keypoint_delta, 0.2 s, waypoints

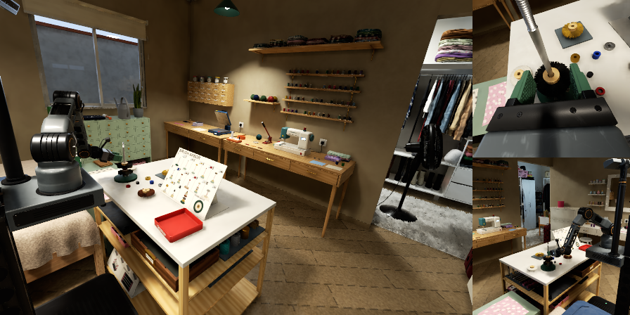R -735 482 1316, 69 36 63, 68 0 -74, 60. Base. Camera 1428, 3 31 95, 100 -8 0

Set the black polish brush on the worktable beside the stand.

R501506508498498502500498503 B500500500
